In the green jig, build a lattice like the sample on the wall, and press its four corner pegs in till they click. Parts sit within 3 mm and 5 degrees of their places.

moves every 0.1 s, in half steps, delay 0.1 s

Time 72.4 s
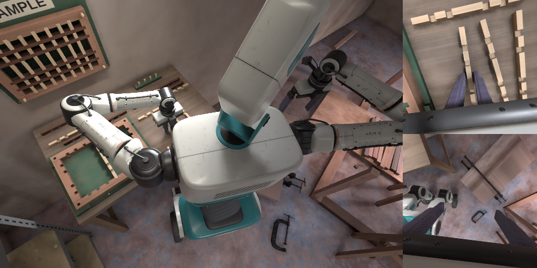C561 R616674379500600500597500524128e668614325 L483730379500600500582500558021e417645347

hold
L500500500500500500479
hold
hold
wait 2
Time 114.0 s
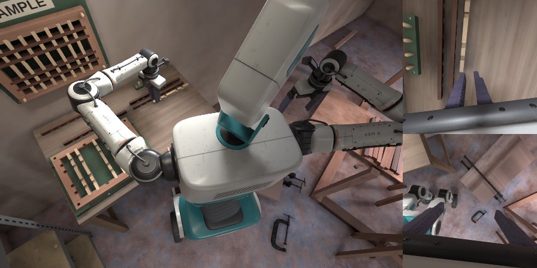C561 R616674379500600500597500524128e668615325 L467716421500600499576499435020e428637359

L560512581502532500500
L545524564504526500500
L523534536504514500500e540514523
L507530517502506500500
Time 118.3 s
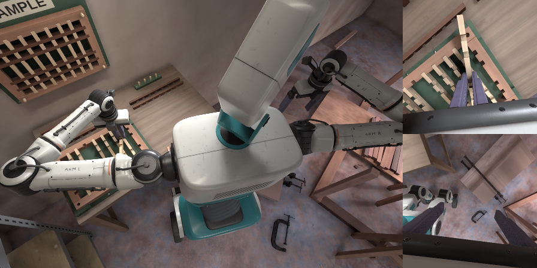C561 R616674379500600500597500524128e668614325 L428715357501600501597499525011e402642282

L445502413498464502500e536526395
L447502414498464500500e544528399
L448504416498464500500
L455512428498470502500
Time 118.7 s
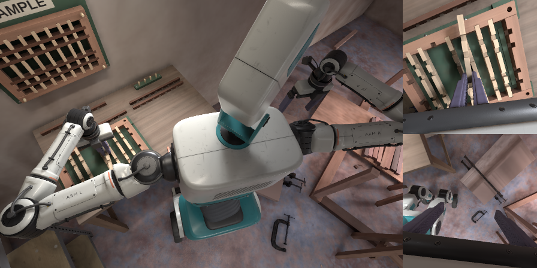C561 R616674379500600500597500524128e668614325 L416716337501600501586499551011e412647259

L470522451498480502500
L484520475500490500500
L493508491500496500500
hold
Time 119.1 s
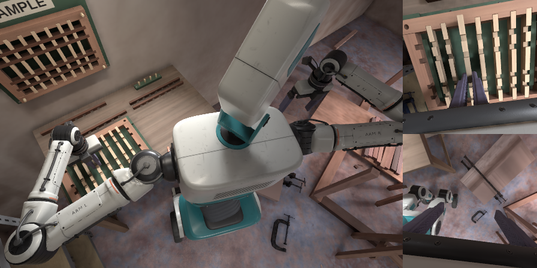C561 R616674379500600500597500524128e668614325 L410719328500600500578499562011e416647253

hold
hold
L502506500
L502510500
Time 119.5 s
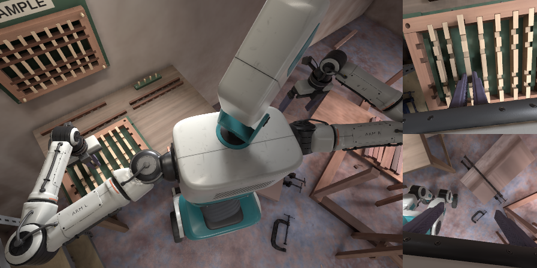C561 R616674379500600500597500524128e668614325 L410719328500600500578500562011e416647253

L502512500
L500514500
L500516500
L500518500
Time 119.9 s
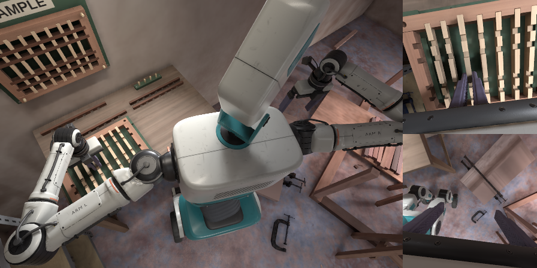C561 R616674379500600500597500524128e668614325 L410722328500600500578500562011e416647253

L500520500
L500520500
hold
L500504500
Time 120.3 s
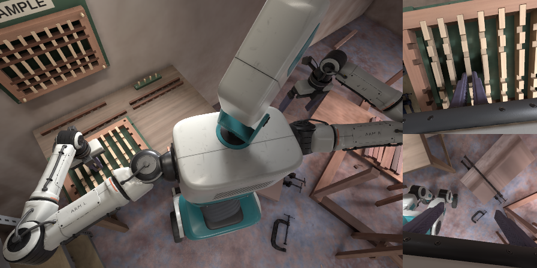C561 R616674379500600500597500524128e668614325 L410726328500600500578500562011e415646254

hold
hold
L500504500500500500510
hold
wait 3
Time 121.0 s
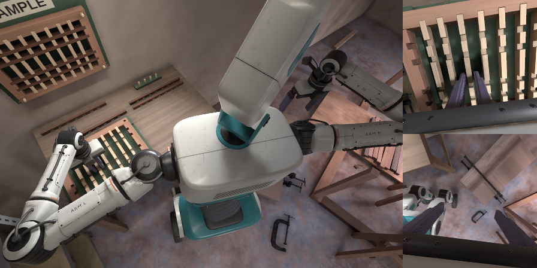C561 R616674379500600500597500524128e668614325 L410727328500600500578500562021e415646254

hold
L500488500e505510492
L500468500
L497458508500510500500
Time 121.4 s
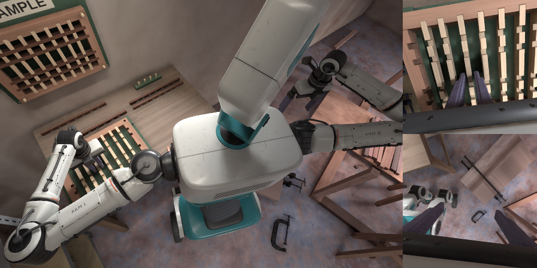C561 R616674379500600500597500524128e668614325 L410723328500600500578500562021e416648253

L492464521500524500500
L487476533500532500500
L485486537500534500500
L485492539500534500500
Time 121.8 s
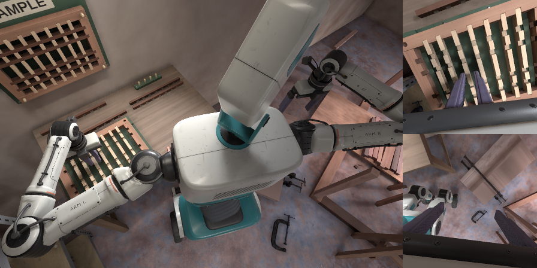C561 R616674379500600500597500524128e668614325 L408717334500600500590500543021e412646259

L485496541500536500500
L485498541500536500500
L485498541500536500500
L485498541500536500500
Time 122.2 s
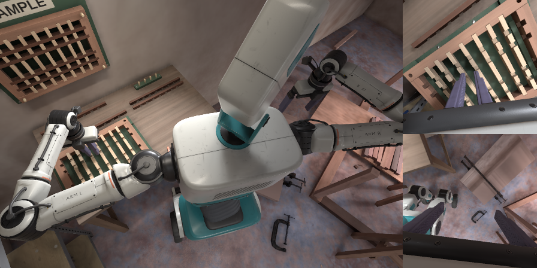C561 R616674379500600500597500524128e668614325 L404716343501600500599499517021e407644268

L485500541500534500500
L485500541502534500500
L485500541502536502500
L483500541500536502500
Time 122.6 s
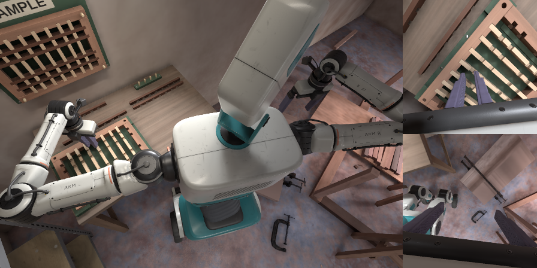C561 R616674379500600500597500524128e668614325 L401716352501600500599499489021e404642278

L483500541500534500500
L485500541502534500500
L485500541502536502500
L485500539500536502500
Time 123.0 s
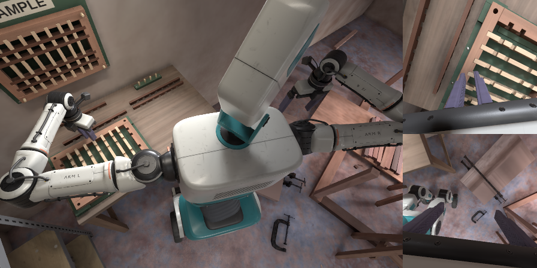C561 R616674379500600500597500524128e668614325 L397716362501600500593500462021e401641287

L485502539500534500500
L485502541502534500500
L485504541502536500500e499492542
Re498496500 L485508539500536502500e499488542
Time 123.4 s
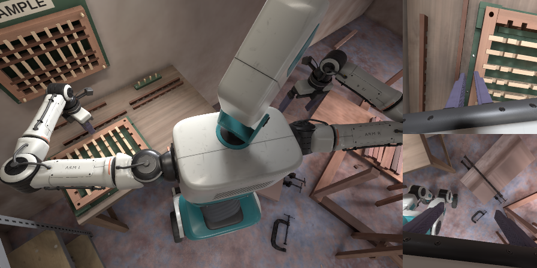C561 R616674379500600500597500524128e668614325 L394717371501600500579499438021e400640296

L485512539500534502500
L488518531502528500500
L493530517502518500500
L495528508500510502500
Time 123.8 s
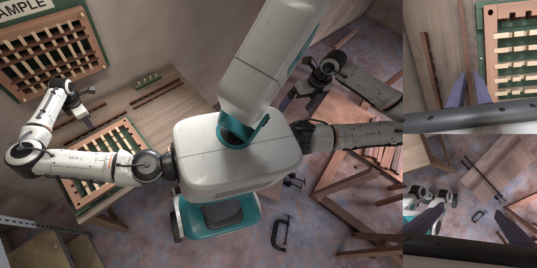C561 R616674379500600500597500524128e668614325 L392722377501600500564500423021e401639304

hold
hold
hold
hold
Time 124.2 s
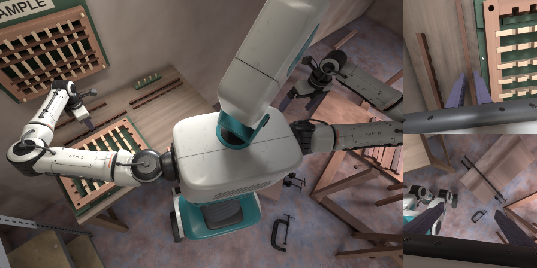C561 R616674379500600500597500524128e668614325 L391723378500600500563500422021e401640305

L500508500
L500518500
L500530500
L500534500
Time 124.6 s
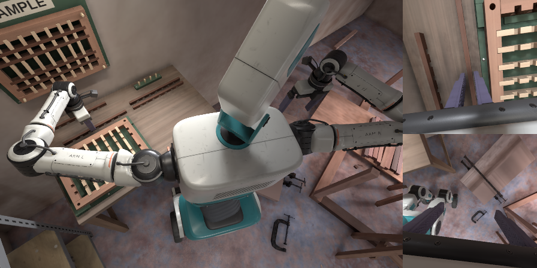C561 R616674379500600500597500524128e668614325 L391727378500600500563500422021e401640306

L500522498
L500508498
hold
L500500500500500498479
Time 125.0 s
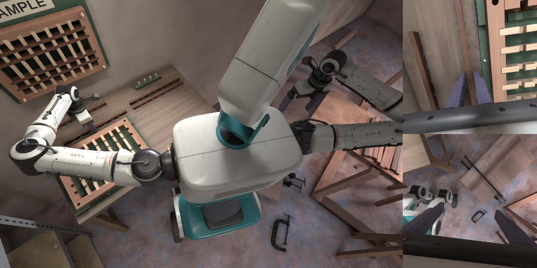C561 R616674379500600500597500524128e668614325 L391730378500600500563500422021e401641306

hold
hold
hold
L500496500
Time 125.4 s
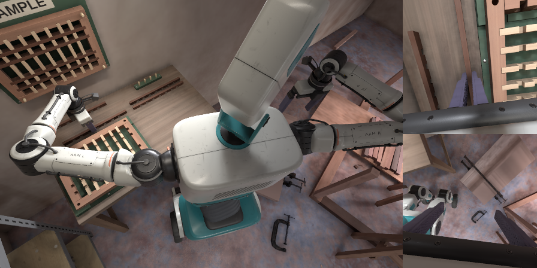C561 R616674379500600500597500524128e668614325 L391730378501600500563499422011e401641306

L500478500
L502458498
L507444483
L515440461
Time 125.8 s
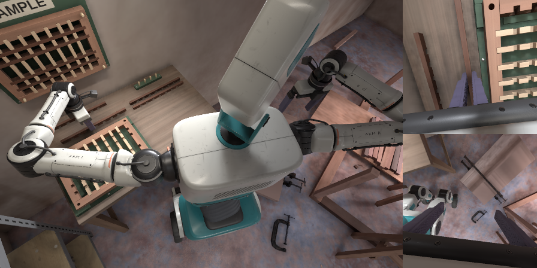C561 R616674379500600500597500524128e668614325 L392722376501600500563500422011e400640303

L525456438500500500500
L530478422
L535492414
L535500414
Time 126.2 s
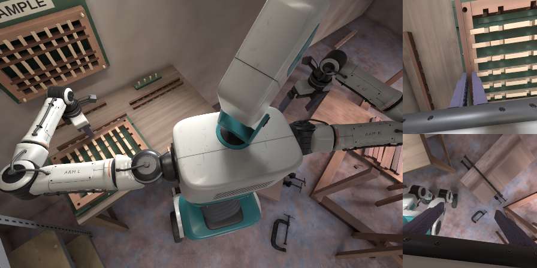C561 R616674379500600500597500524128e668614325 L398715360500600501563501422011e402641284

L535506416
L530510424e528522426
L522516446e520516449
L512520471e512508471
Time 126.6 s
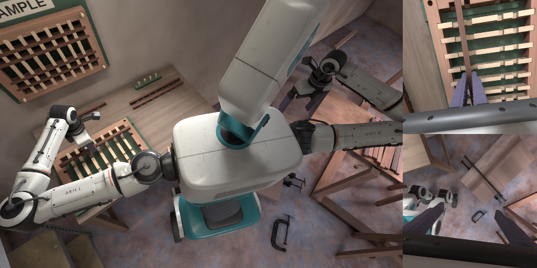C561 R616674378500600500597500524128e668614325 L405717344500600501563501422011e407645269

L505514486e505502488
hold
L500500500
hold
L500502500
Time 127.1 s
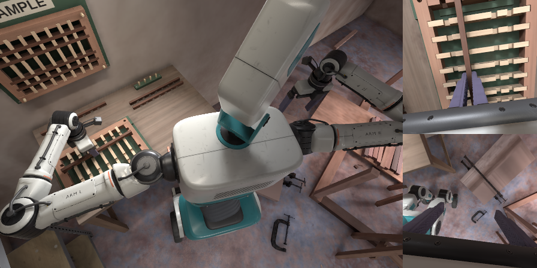C561 R616674379500600500597500524128e668614325 L405719342501600500563500422011e408645267

L500506500
L500510500
L500512500
L500512500
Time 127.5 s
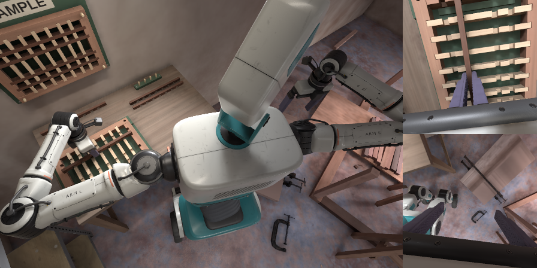C561 R616674379500600500597500524128e668614325 L405721342501600500563500422011e407645267

L500516500
L500520500500500500500
L500522500
L500520500
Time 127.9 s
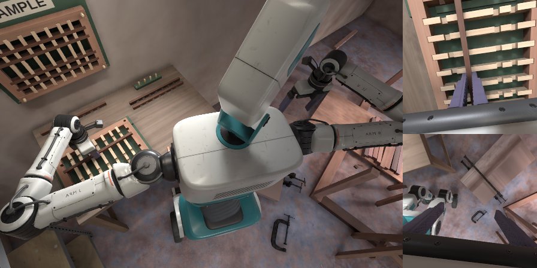C561 R616674379500600500597500524128e668614325 L405725342501600500562499422011e407645268

hold
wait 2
L500506500500500498510
hold
hold
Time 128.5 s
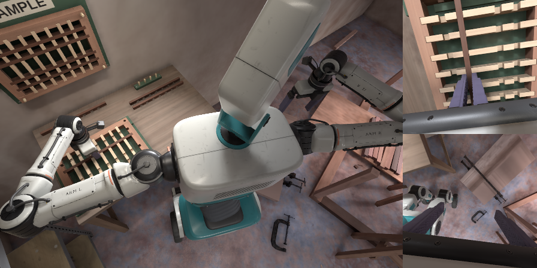C561 R616674379500600500597500524128e668614325 L405726342501600500562499422011e407644269

hold
L500486500502500500500
L502462502
L514452521
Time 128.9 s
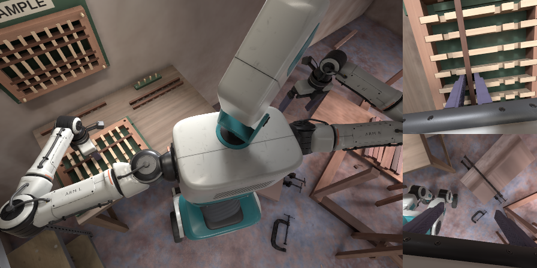C561 R616674379500600500597500524128e668614325 L405725342501600501562500422021e407644268

L534458555
L546472578
L553488586
L555498589
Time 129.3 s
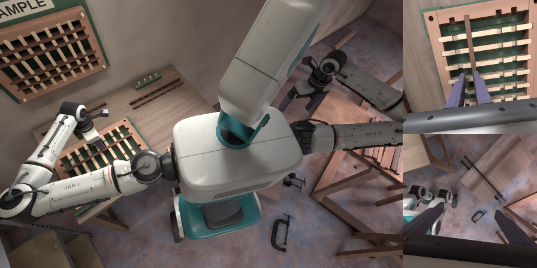C561 R616674379500600500597500524128e668614325 L413717355501600500562500422021e402641284

L555500589
L555500589
L555500591e504482605
L555500591e513480609
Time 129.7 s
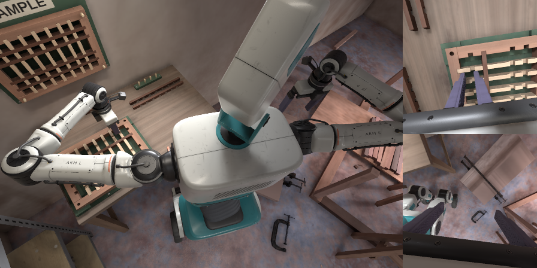C561 R616674379500600500597500524128e668614325 L426717375501600500562499422021e401638308

L555498591
L555500587
L555500589
L555498589
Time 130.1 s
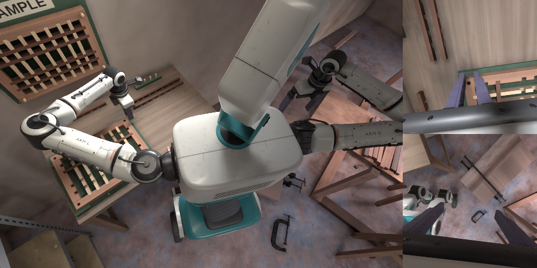C561 R616674379500600500597500524128e668614325 L438717395501600500562499422021e407636331

L553500588
L553500590e555500587
L555500589e563500585
L553504586502500502500e568504578
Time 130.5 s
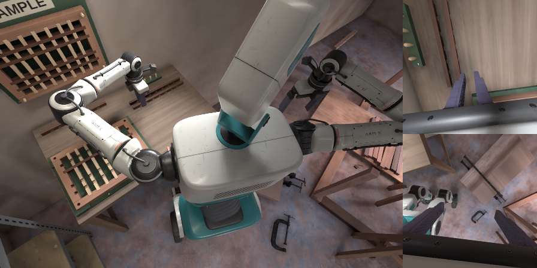C561 R616674379500600500597500524128e668614325 L451716415501600500562499422021e420636351

L552512584e574514574
L539524567e564520557
L521534538e538520531
L507530515
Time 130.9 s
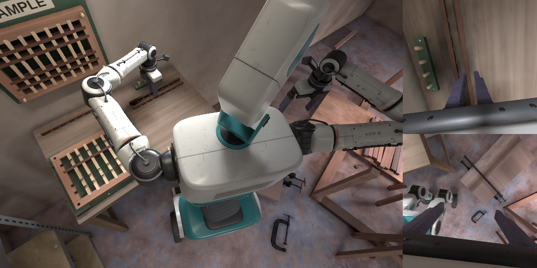C561 R616674379500600500597500524128e668614325 L461720431500600499562499422021e434639363

hold
hold
hold
hold
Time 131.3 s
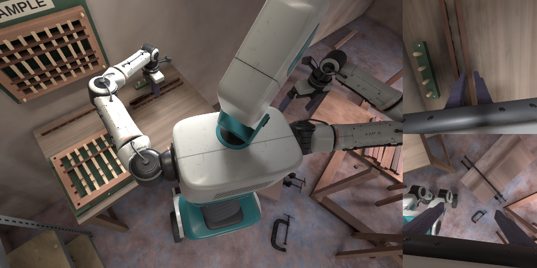C561 R616674379500600500597500524128e668614325 L462723432500600500562500422021e434640363

L498510502
L498520502
L500530500
L500534500
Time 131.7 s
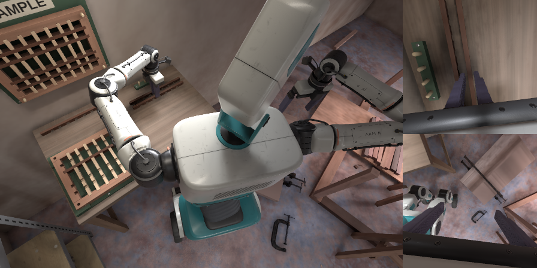C561 R616674379500600500597500524128e668614325 L461726432500600500562500422021e434643364

L500522500
hold
hold
L500500500500500500479
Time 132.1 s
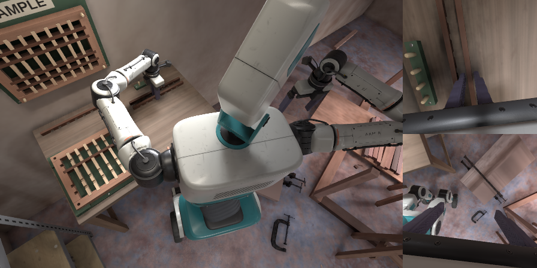C561 R616674379500600500597500524128e668614325 L461730432500600500562500422021e435644364

hold
hold
hold
hold
hold
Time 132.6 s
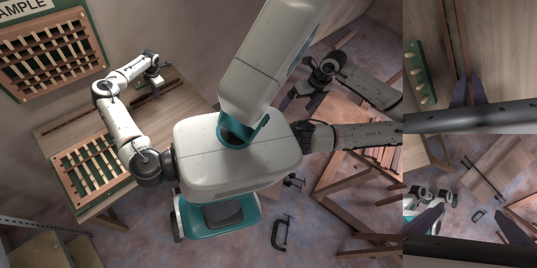C561 R616674379500600500597500524128e668614325 L461730432500600500562500422011e435644364

L500496500
L500474500
L498450496
L490438471
L480440442e445460456
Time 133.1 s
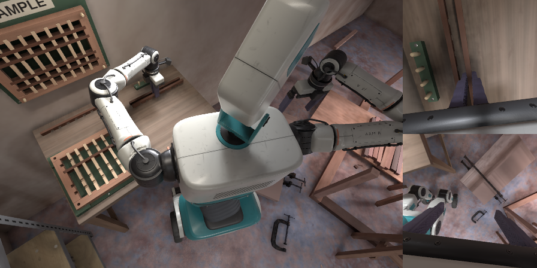C561 R616674379500600500597500524128e668614325 L461723431500600501562501422011e431640361

L470460419e434468441
L465484405e433480431
L466496399
L466500397
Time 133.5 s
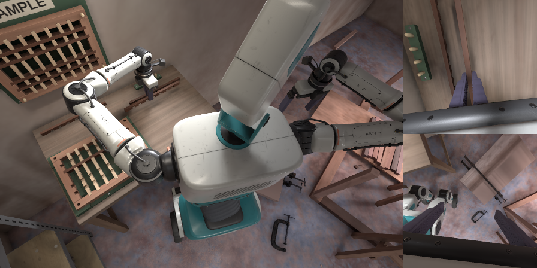C561 R616674379500600500597500524128e668614325 L454715413500600501562501422011e416634345

L464500397
L464502397
L464502397
L464502399e468504401
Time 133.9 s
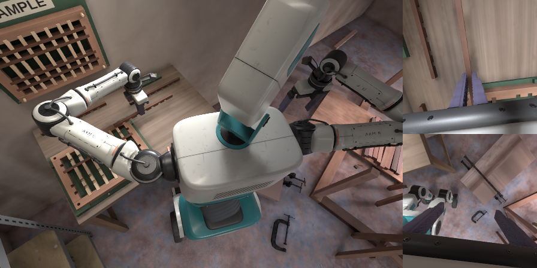C561 R616674379500600500597500524128e668614325 L446715390500600501562501422011e405635324

L464500399e474508396
L466500399e482516392
L466502397e491518385
L464502399
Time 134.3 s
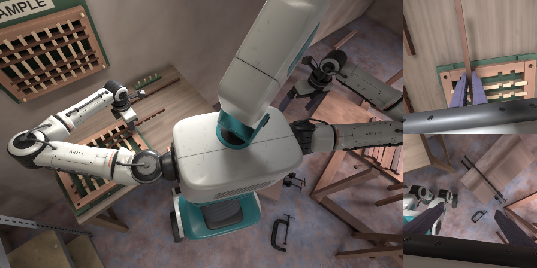C561 R616674379500600500597500524128e668614325 L439715368500600501562501422011e400638299

L464500399
L464500399
L466502399e540530371
L466502399e556536378
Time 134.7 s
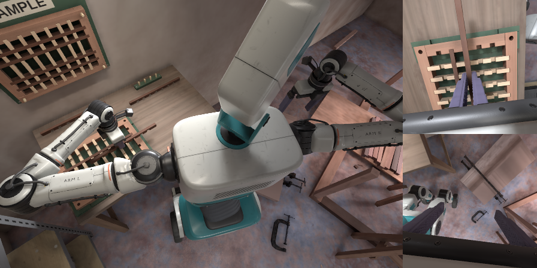C561 R616674379500600500597500524128e668614325 L430715345500600501562501422011e406644270

L466504403
L467508409
L475516432
L487522459
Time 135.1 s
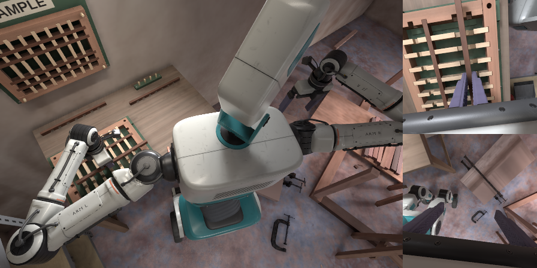C561 R616674379500600500597500524128e668614325 L423717324501600501562501422011e421649247

L493516481
hold
hold
hold
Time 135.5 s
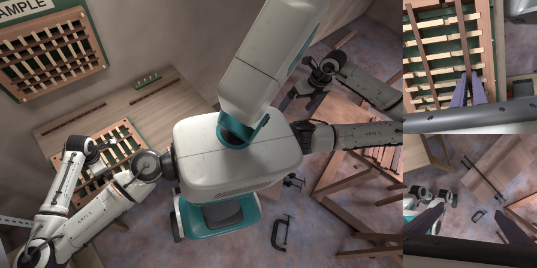C561 R616674379500600500597500524128e668614325 L422720321500600500562500422011e423648246

L500504500
L502508500e502508496
L500512500
L500514500
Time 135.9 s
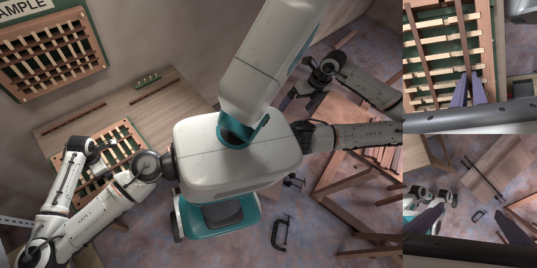C561 R616674379500600500597500524128e668614325 L422721321500600500562500422011e423649246

L500516500
L500518500
L500520500
L500520500
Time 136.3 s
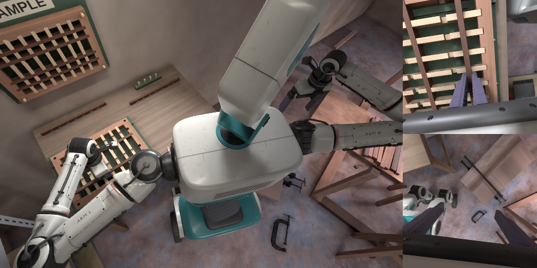C561 R616674379500600500597500524128e668614325 L422725321500600500562500422011e422649246

hold
L500504500
hold
hold
L500504500500500500510
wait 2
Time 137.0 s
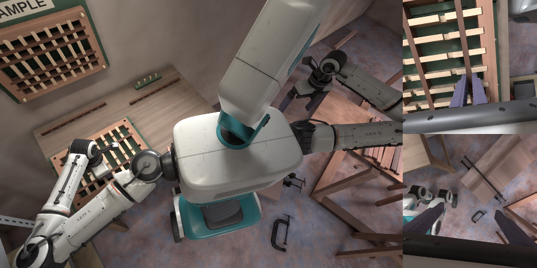C561 R616674379500600500597500524128e668614325 L422726321500600500562500422011e422648246

hold
hold
hold
L502486502
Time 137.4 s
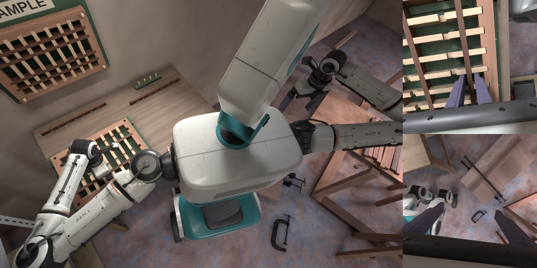C561 R616674379500600500597500524128e668614325 L422727321500600500562500422021e422648246

L502462504e502506498
L508452527e480506523
L519460564e443496568
L525474592e421486606
